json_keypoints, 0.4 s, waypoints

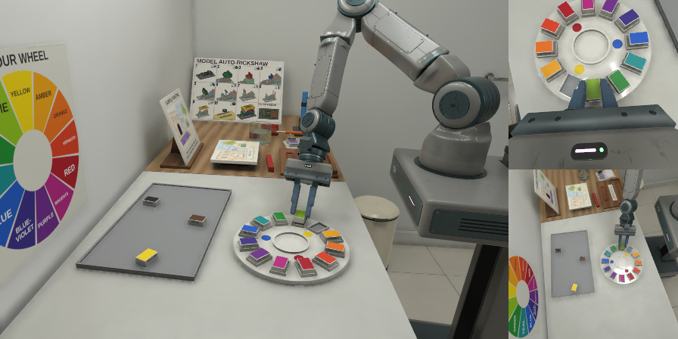R 417 130 46, 10 59 -80, 99 -16 1, 24. Base. Camera 421 924 463, 13 -92 -37, -99 -16 4
{"arm": {"points": [404.8, 59.3, 141.4, 394.9, 134.0, 45.4, 438.8, 126.9, 45.6]}, "base": [0.0, 0.0, 0.000]}

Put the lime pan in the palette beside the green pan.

{"arm": {"points": [404.4, 58.7, 131.2, 397.0, 132.9, 35.1, 436.1, 126.6, 35.4]}, "base": [0.1, 0.0, 0.000]}
